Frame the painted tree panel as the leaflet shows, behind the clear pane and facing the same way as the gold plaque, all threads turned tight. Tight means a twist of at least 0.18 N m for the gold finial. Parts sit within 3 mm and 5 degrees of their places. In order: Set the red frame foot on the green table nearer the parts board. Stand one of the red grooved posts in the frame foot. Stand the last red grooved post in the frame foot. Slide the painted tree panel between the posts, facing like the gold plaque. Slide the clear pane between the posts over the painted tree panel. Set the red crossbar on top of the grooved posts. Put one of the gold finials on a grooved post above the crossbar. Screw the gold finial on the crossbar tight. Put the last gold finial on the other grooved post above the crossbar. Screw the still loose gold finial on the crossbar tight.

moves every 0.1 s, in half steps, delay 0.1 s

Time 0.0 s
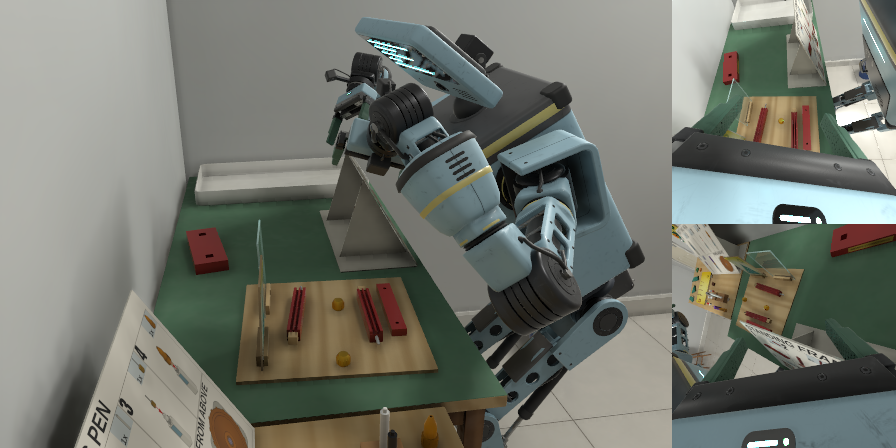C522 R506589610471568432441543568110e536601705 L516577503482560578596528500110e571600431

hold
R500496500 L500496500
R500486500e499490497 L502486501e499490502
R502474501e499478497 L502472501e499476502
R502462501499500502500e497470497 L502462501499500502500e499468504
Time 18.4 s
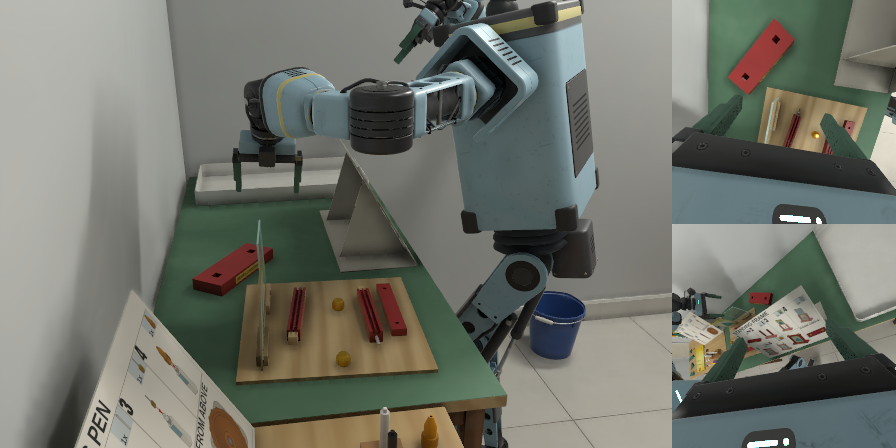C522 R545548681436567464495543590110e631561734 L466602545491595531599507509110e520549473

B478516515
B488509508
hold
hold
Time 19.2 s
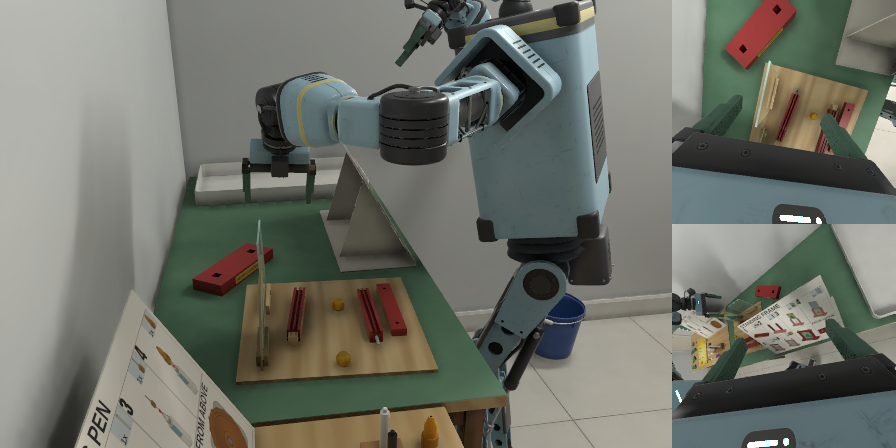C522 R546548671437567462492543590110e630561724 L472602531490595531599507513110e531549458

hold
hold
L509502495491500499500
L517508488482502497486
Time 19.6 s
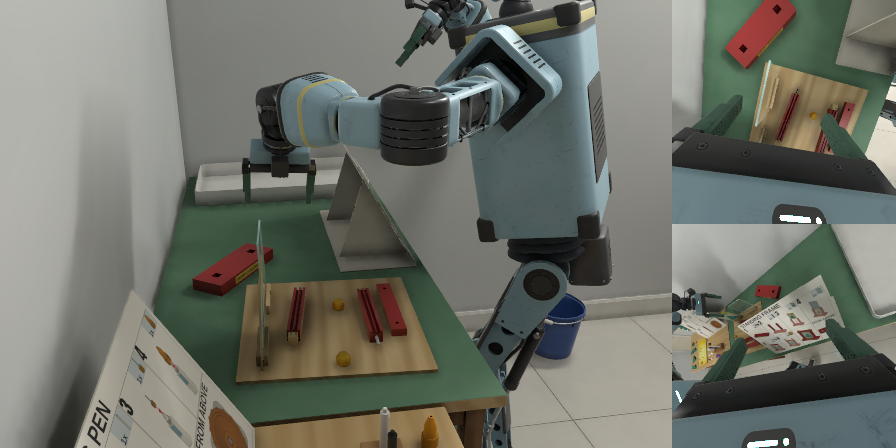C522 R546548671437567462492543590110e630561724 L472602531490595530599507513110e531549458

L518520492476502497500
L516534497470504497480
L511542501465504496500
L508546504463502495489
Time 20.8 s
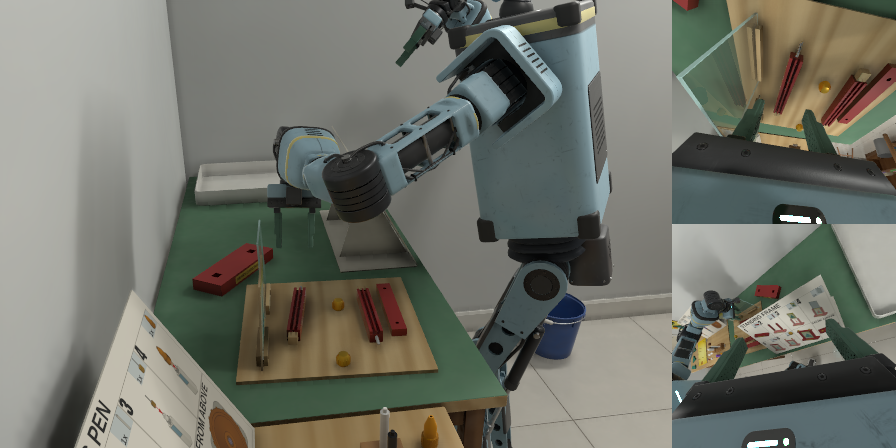C522 R546548670437568462492543590110e630561724 L479631533499591458600502503054e511579483

L508554506465502496500e464496560
L507552502470502497500e470500558
L503542497479502498500e483504539
L502534493489502499500
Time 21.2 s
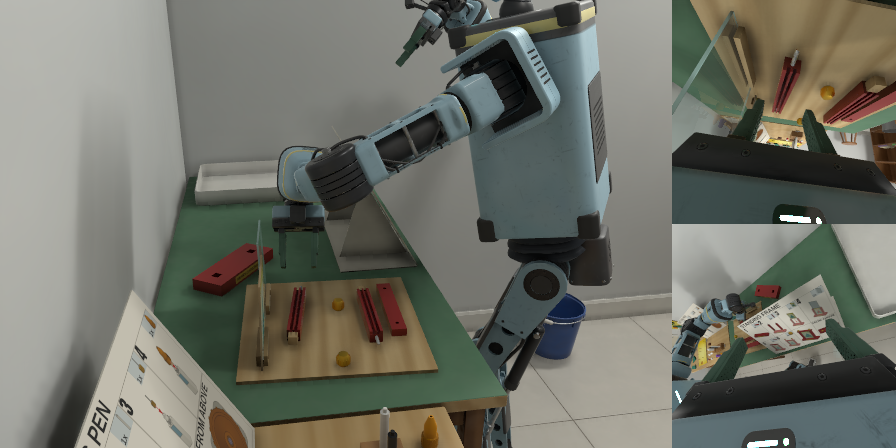C522 R546548671437568462492543590110e630561724 L481642534500578437600500500054e504579496

L502520493496502499500
hold
hold
hold
L499520496
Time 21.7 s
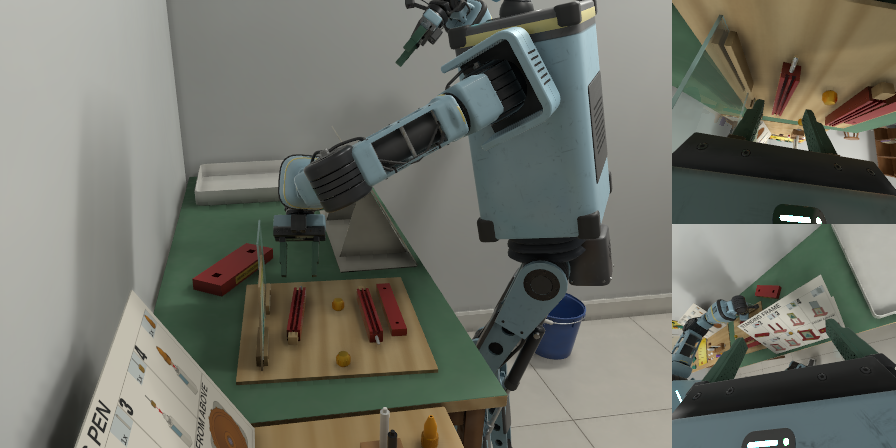C522 R546548670437567462492543590110e630561724 L481645533500575434600500499054e503581499

L499538492503498501500
L501546489
L501544489
L499540490
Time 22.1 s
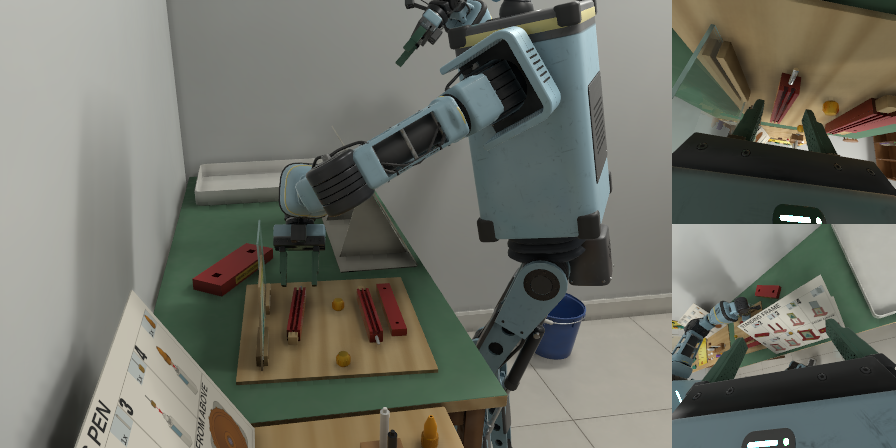C522 R546548670437567462492543590110e630561724 L481652532500576435600500500054e504583499

L499532492
L501518496
hold
hold
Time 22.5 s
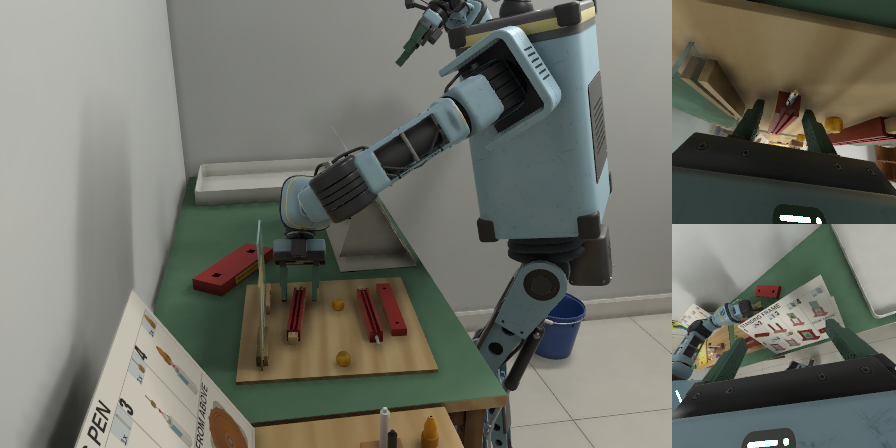C522 R546548670437567462492543590110e630561724 L481659530500576435600500500054e505586499

L500498500500500500460
L500500500500500500460
L498500501500500500460
L500500500500500500470
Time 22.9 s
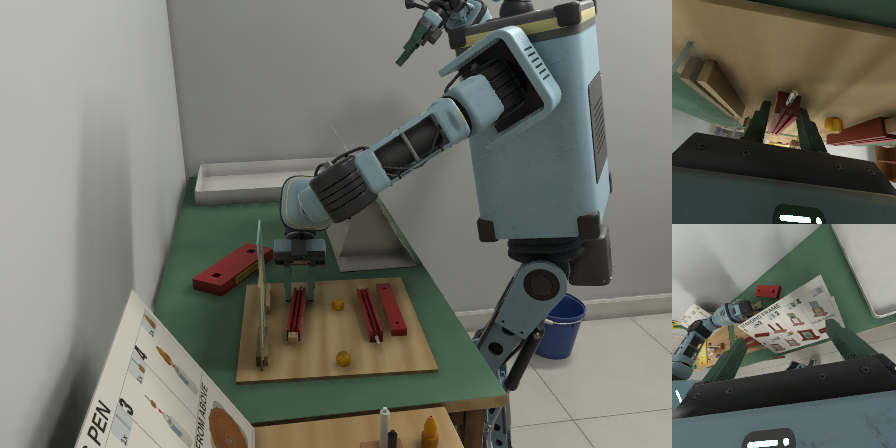C522 R546548670437567462492543590110e630561724 L481659530500576435600500500030e505586499

L500500500
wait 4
L500496500
L501476502504500499500
L501452504508502498500
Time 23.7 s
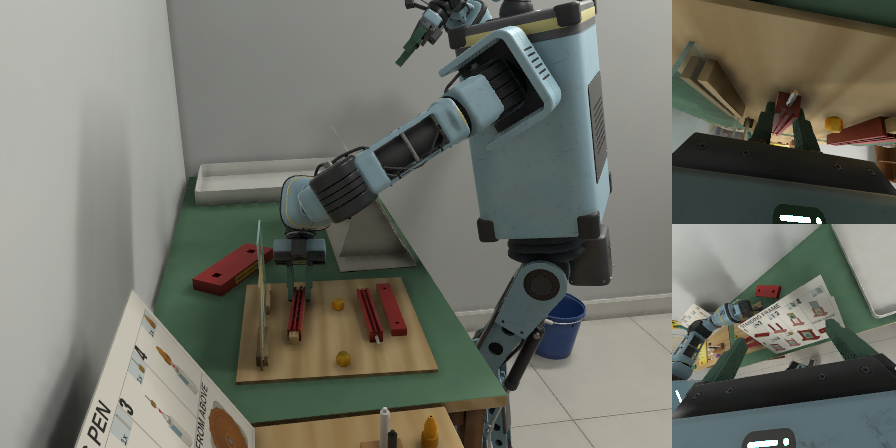C522 R546548670437567462492543590110e630561724 L481658530500576436600500500026e505586499

L503432510520504496500e497456463
L504420520529506493500
L504422526533508492500
L505434528535508491500
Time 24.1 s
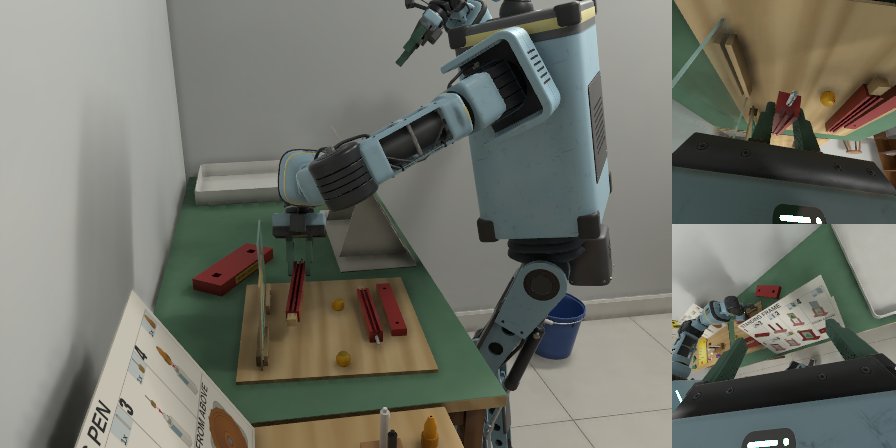C522 R546548670437567462491543590110e630561724 L481643533500586450600497496026e505577491

L501444531535506491500
L499450536535508491500
L498454539535508491500
L495458537535508491500
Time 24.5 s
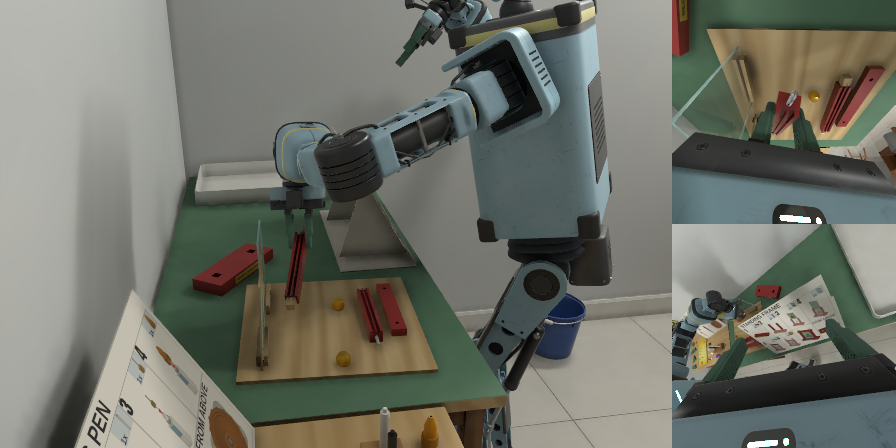C522 R546548670437567462492543590110e630561724 L482631540504597474599493488026e507570483

L494460540535508491500
L490462541536508493500
L486464542536508493500
L484466543535506491500
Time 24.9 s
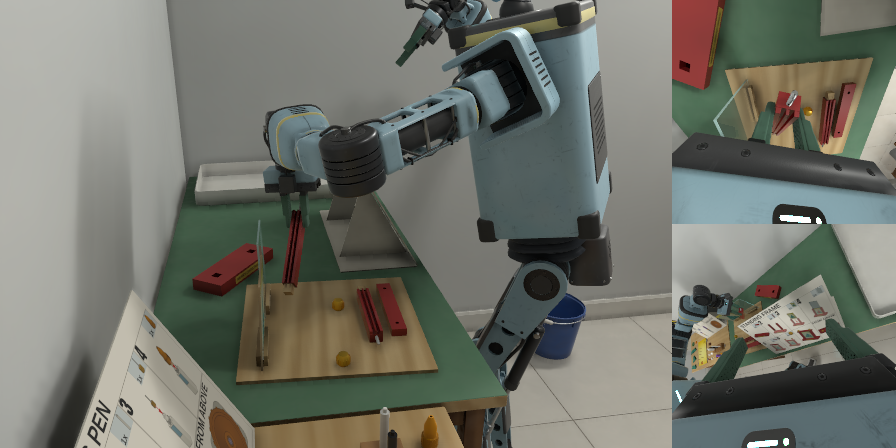C522 R546548670437567462492543590110e630561724 L480622549509600500598491480026e509567480

L480464544535506491500
L479464547535508491500
L475462548537508492500
L473460548536508493500e491498511
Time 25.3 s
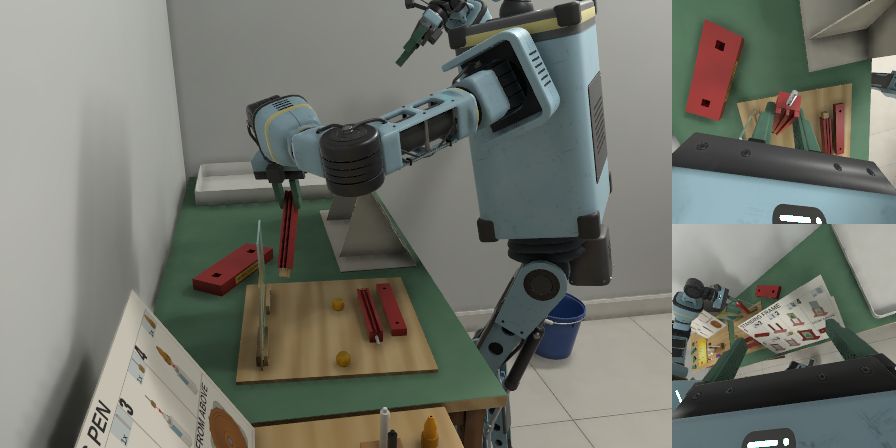C522 R546548670437567462492543590110e630561724 L476614559516595526595491472026e509567480

L469458548536508493500
L464456551535508491500
L458458553535508491500
L454460554536508493500
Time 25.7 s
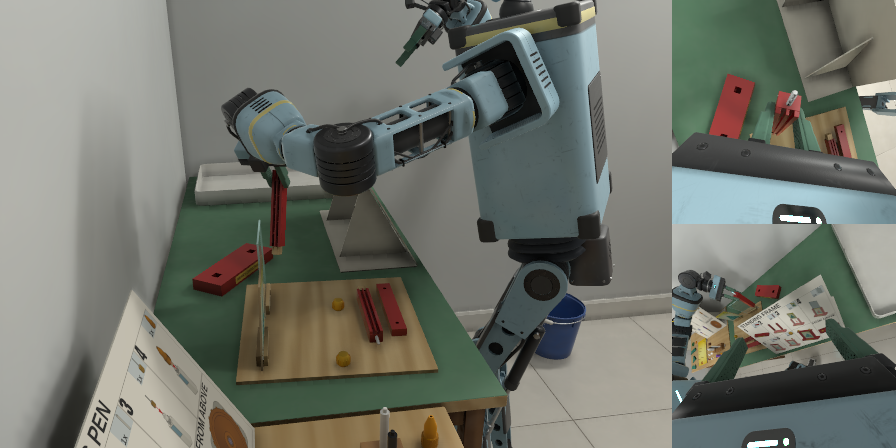C522 R546548670437567462492543590110e630561724 L468604570525583549593494464026e506567484

L447466557536506493500
L437474560534506494500
L433504559522504495500
L433536553510502499500
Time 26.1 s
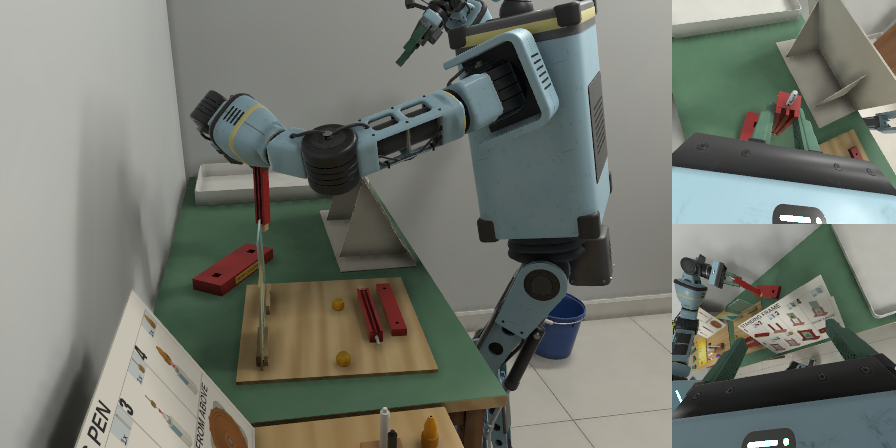C522 R546548670437568462492543590110e630561724 L456598582532567567591499458026e500571497

L455558535
L478566515500500500500
L492558502
L499544498
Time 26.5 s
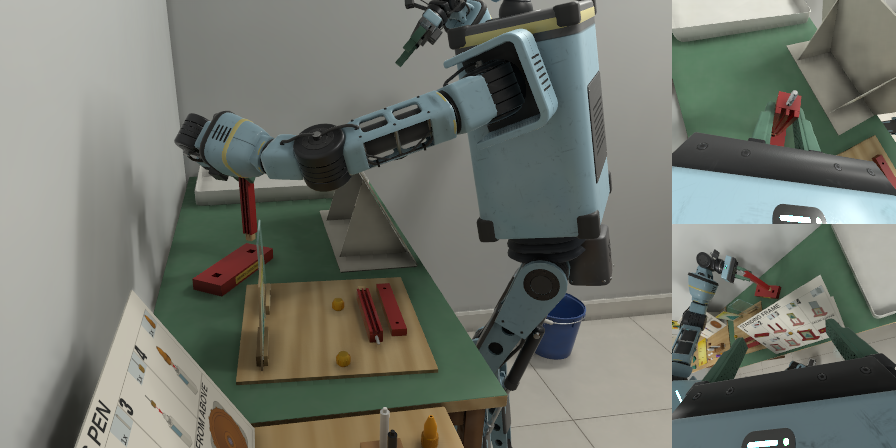C522 R546548671437568462492543590110e630561724 L447610589533565569590500457026e496575513

L502524499
L500508500
hold
hold
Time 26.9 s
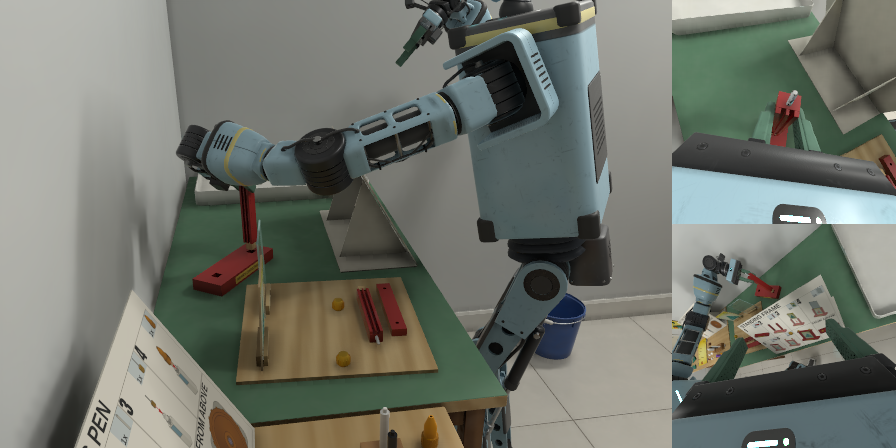C522 R546548670437567462492543590110e630561724 L447614589533565569590500457026e497577514

hold
L500504500
L502508499
L502510499
L499508498
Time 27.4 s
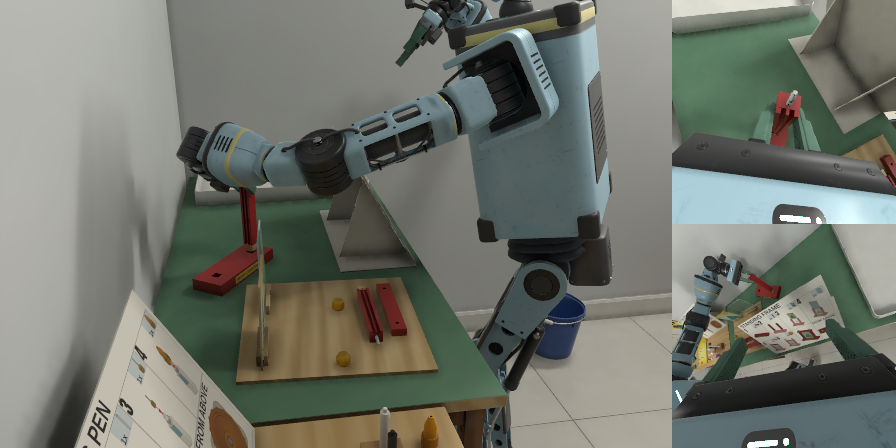C522 R546548670437567462492543590110e630561724 L447615589533565568590500457026e497578514

L500506500
L500506500
L500508500
L500510500
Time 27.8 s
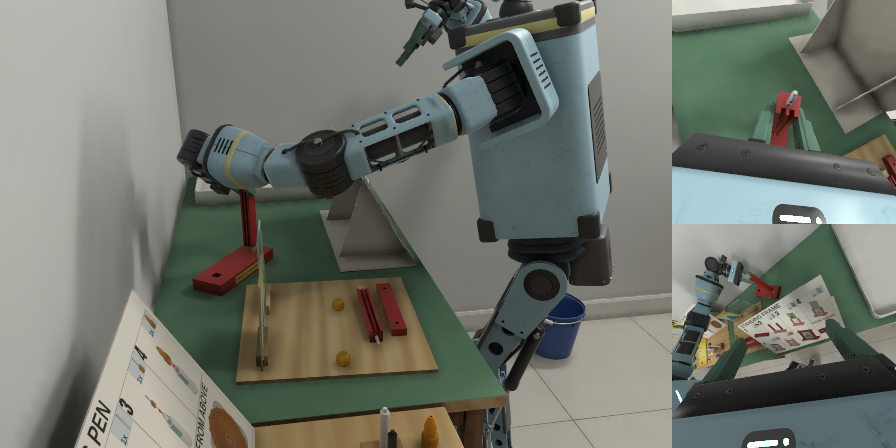C522 R546548670437567462492543590110e630561724 L447617589533565569590500457026e497578514

L500508500
L500506500
L500508500
L500510500
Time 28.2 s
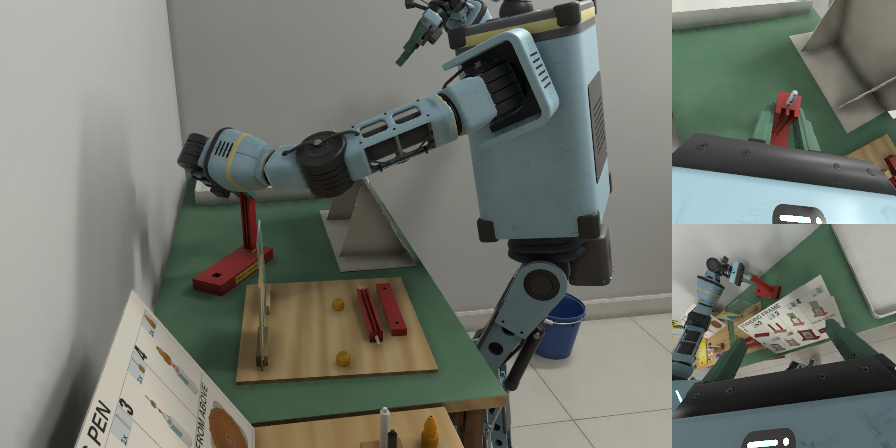C522 R546548670437567462492543590110e630561724 L447619589533565569590500457026e497579515

L500510500
L500510500
hold
hold
